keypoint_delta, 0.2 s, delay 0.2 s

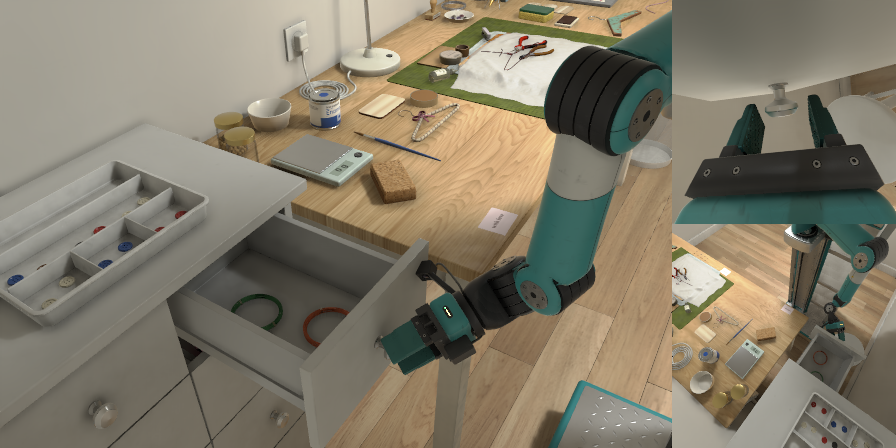R 56 640 549, -88 41 -26, 28 87 41, 54. Camera 640, -3 60 80, 100 5 0

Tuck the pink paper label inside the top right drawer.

R519485510501509501504506504
